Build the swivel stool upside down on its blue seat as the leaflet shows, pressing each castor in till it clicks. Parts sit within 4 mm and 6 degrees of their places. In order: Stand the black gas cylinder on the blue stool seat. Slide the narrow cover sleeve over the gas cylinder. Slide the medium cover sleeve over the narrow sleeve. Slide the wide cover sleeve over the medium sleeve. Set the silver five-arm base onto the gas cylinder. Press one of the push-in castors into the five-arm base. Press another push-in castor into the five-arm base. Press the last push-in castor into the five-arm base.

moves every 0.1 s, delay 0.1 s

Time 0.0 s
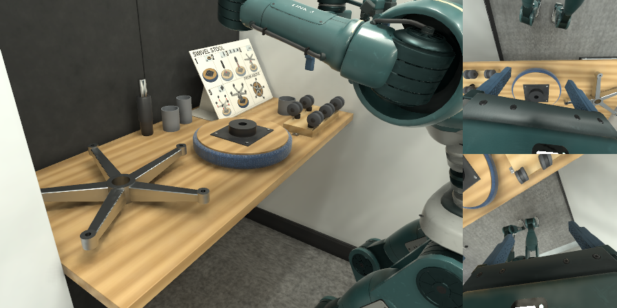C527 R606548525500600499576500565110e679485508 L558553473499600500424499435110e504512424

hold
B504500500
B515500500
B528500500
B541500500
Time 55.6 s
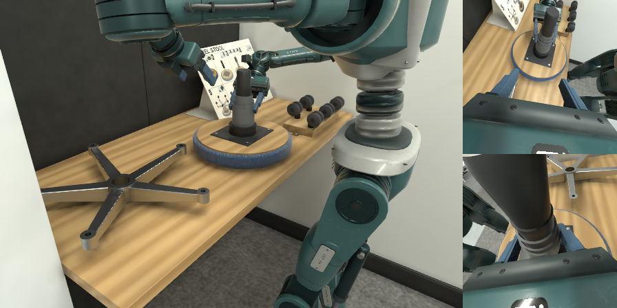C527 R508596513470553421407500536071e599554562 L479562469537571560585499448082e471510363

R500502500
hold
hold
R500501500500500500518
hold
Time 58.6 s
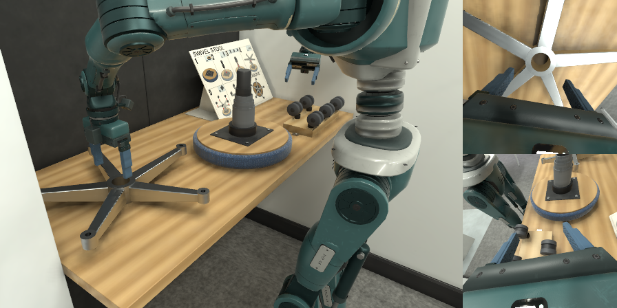C527 R562587570469553421407499536089e628524568 L428610435501600498581499442100e464517382

hold
L500505500
L500512500
L500522500
L500529501
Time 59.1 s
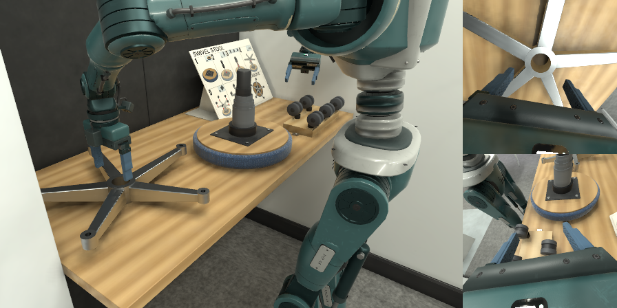C527 R562587570469553421407500536089e628524568 L428612435501600498581499442100e464518383

L500532501
L499531500
L499524500
L500515501
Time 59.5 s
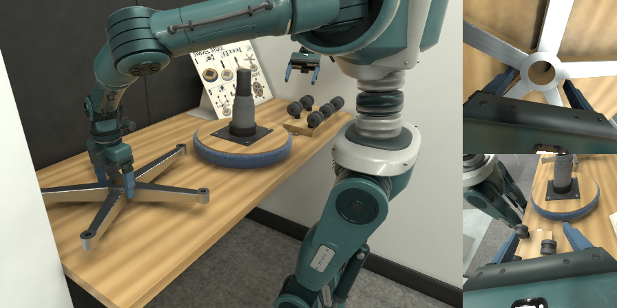C527 R562587570470553421407500536089e628524568 L428626435501600498581498442100e465526388

L500506500
hold
L500500500
L500500500500500500460
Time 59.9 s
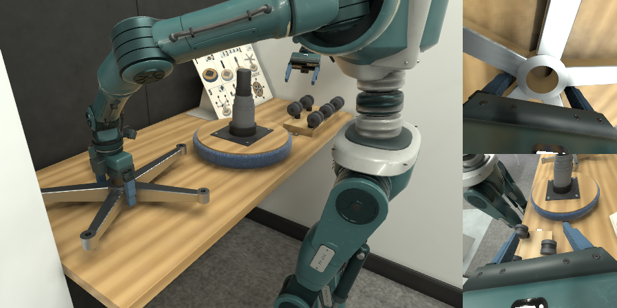C527 R562587570470553421407500536089e628524568 L428630435501600498581498442100e465529389

L500500500500500500460
L500500500500500500461
hold
hold
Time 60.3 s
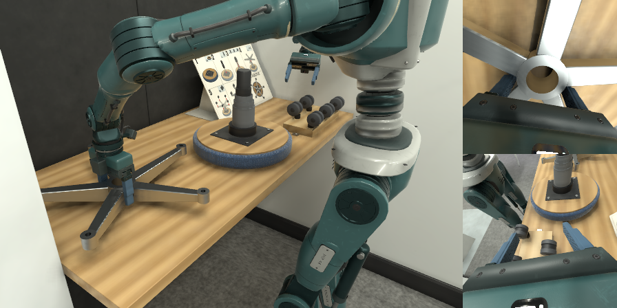C527 R562587570469553421407500536089e628524568 L428630435501600499581499442081e465529390

hold
hold
hold
L499496498
L499491499
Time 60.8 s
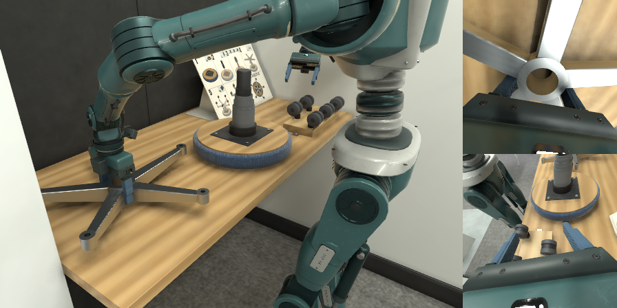C527 R562587570469553421407500536089e628524568 L428630435501600499581499442077e465529390

R500500500 L500480501e497485496
L500469506
L503462512502499500500
L506465520503499499500
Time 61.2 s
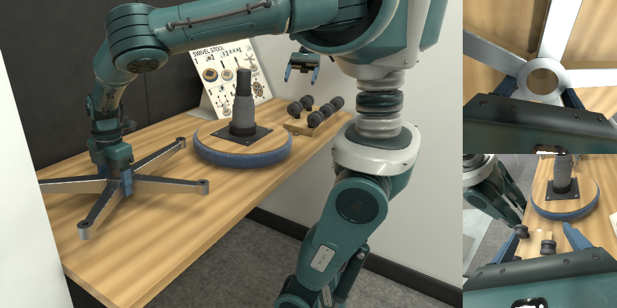C527 R562587570470553421407500536089e628524568 L428622436500600498581498442077e464524388

L510472533504499498500
L514479543504499498500
L516482548504500498500
L516482548505500498500
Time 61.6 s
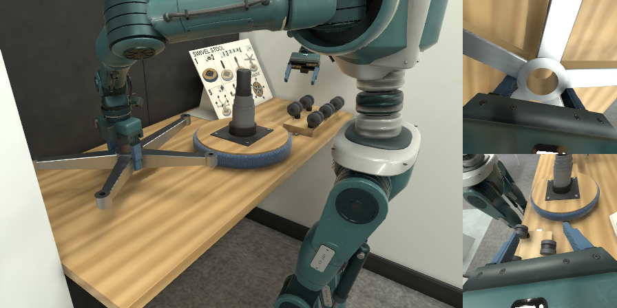C527 R562587570470553421407500536089e628524568 L433612452503600502583499444077e463520391

L517479546505499498500
L519476544505499498500
Re500501500 L521471540504500498500e500489521
Re500501500 L524468536503501498500e500486519
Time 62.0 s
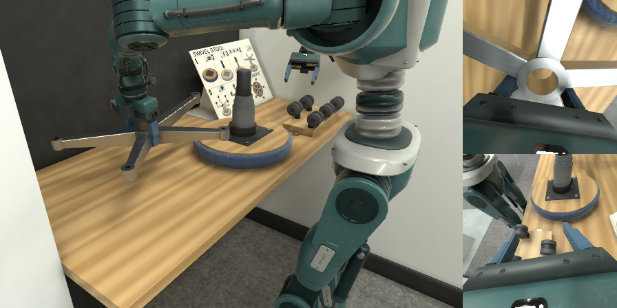C527 R562587570470553421407500536089e628524568 L441604472505600508584500445077e463518402

L525465534503501498500e500483517
L526464532
L527463530
L529463529501501499500
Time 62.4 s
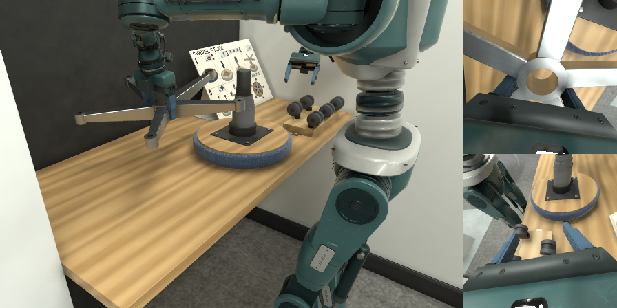C527 R562587570470553421407500536089e628525568 L451591487507599510584500445077e463512411

L531464526
L532464523501501499500
L535464520500501499500
L536464518499502500500
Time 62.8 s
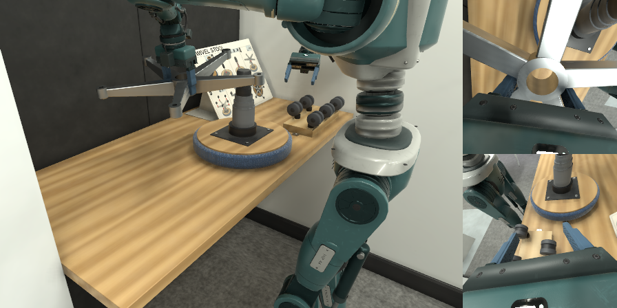C527 R562587571470553421407500536089e628525568 L465576498508599510583499444077e465504419

L537465516499502500500
L538465514499501501500
L540466510498501501500
L542467507498502501500
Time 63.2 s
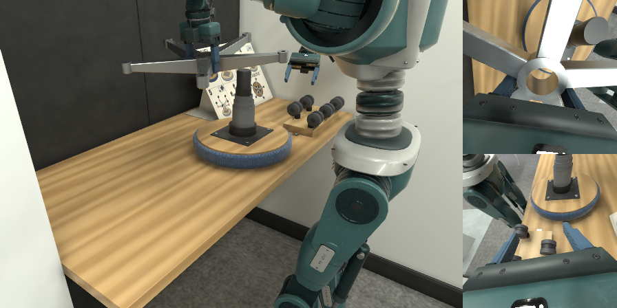C527 R562587571470553421407500536089e628525568 L481562505506600507583499444077e468496427

L540472505498502502500
L538477505498501502500
L532488508498501502500
L526499510498501502500e514495521
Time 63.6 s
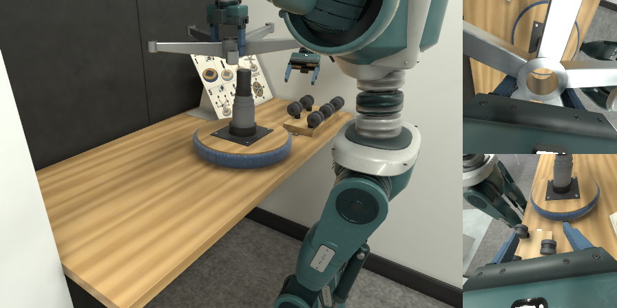C527 R562587570470553421407500536089e628525568 L498552508502600502582499442077e474488435

L518507510498501501500e512500519
L512509508499501501500e509503515
L506507505e504504508
L503502502e501502503
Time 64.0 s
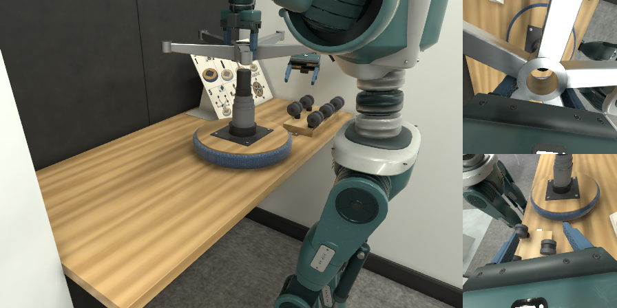C527 R562587571470553421407500536089e628524568 L506557513499600499581500441077e480488444

L501499500
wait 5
L501495500
hold
hold
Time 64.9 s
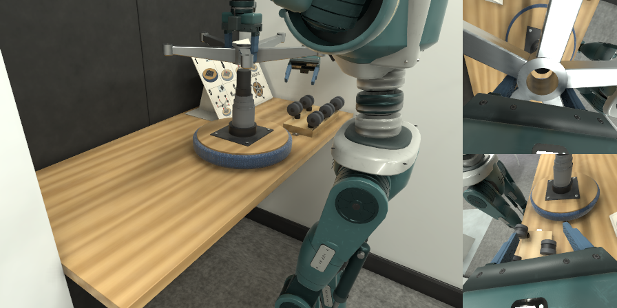C527 R562587571470553421407500536089e628524568 L506558513500600499581500441077e480489444

hold
L501498499
L501500499
L501502499
L501503499501499499500
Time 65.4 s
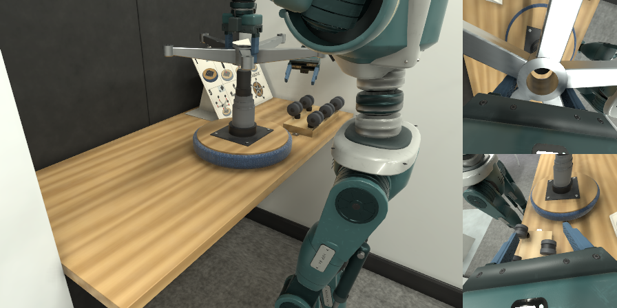C527 R562587571470553421407500536089e628524568 L506559513499600499581500441077e480489444

L501505499
L500505499501500500500
L501505500
L501505500
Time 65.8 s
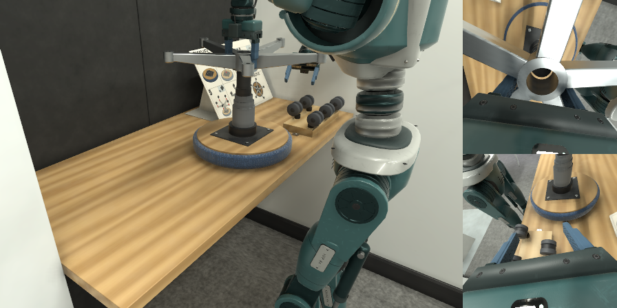C527 R562587571470553421407500536089e628524568 L506563512500600500581500442077e479491444

L501507500
L500510500
L500517500
L500521500
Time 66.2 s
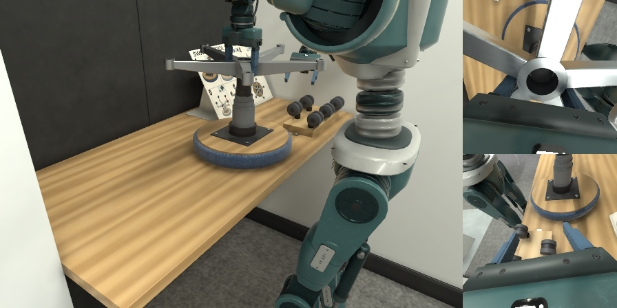C527 R562587571470553421407500536089e628524568 L506569512500600500581500442077e479494445

L501517499
L501509500
L501503500
L500501499
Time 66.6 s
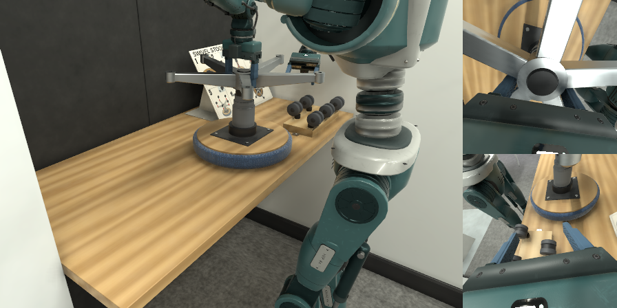C527 R562587571470553421407500536089e628524568 L507577512500600500581500442077e479498447

hold
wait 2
L500496500
hold
hold
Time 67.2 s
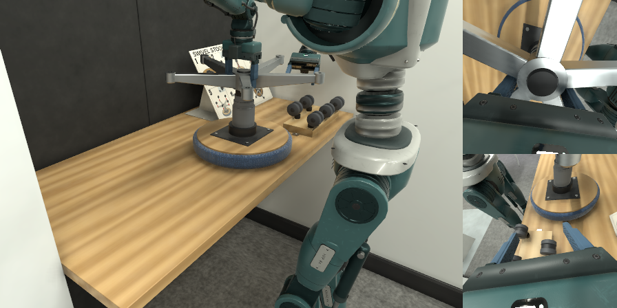C527 R562587571470553421407500536089e628525568 L506577512500600500581500442077e479499446

hold
hold
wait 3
L500500499500500500516
hold
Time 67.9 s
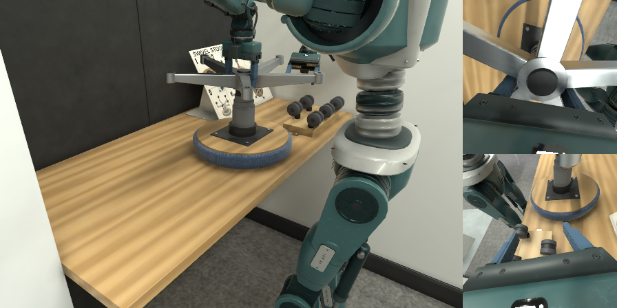C527 R562587571470553421407500536089e628524568 L506577512500600500581500442077e479499447

hold
hold
hold
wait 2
L500500500
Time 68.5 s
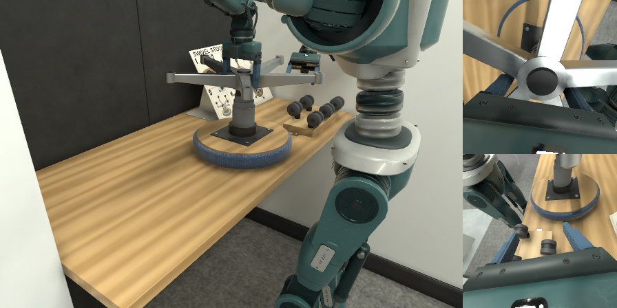C527 R562587570469553421407500536089e628524568 L506577512500600500581500442093e479499446

hold
L500501500
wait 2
R500499500500500500475 L500499500
R502496497500502501500 L500497501
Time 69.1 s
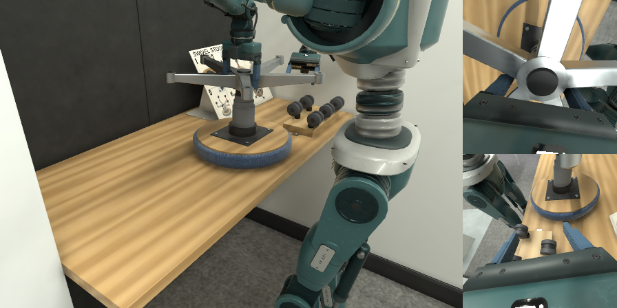C527 R562587570469553421407500536089e628524568 L506577512500600500581500442093e479499446

R505492494500506503500 L500492501
R509483489500512506500 L501481500
R511475483501517508500 L500471499
R514471480501521509500 L498466496500499500500
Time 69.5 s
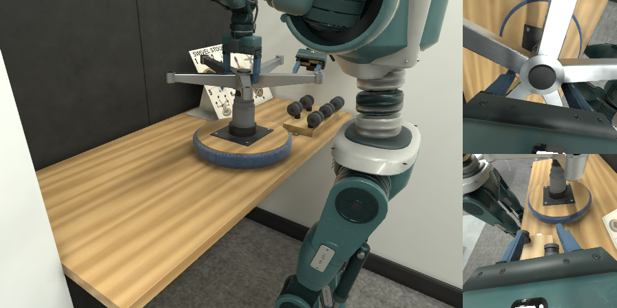C527 R565582567456550426412494548064e632512567 L507571512500600500581500442093e479497446

R517469480501524510500e506430481 L496465493500498500500
R517476485502527507500 L490471483500496500500
R517487491501527502500 L484479471500493500500
R515502497498527497500 L476489460500489500500
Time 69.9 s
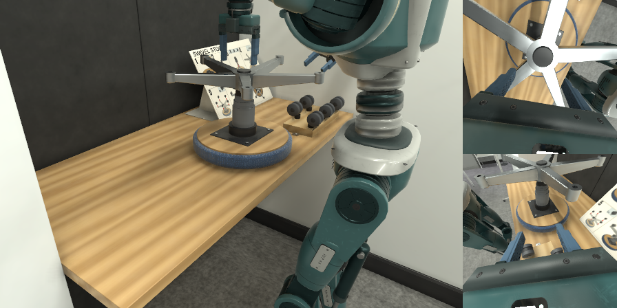C527 R571571560429546446434484573064e635482560 L504559508499600500583500445093e477489440

R512514502497527493500 L471497451500487500500
R512522505496526490500 L469500447499487500500e482493445
R513526506496526488500 L469500446499487500500e486495443
R513527507496526488500 L469500446499486500500e490499441
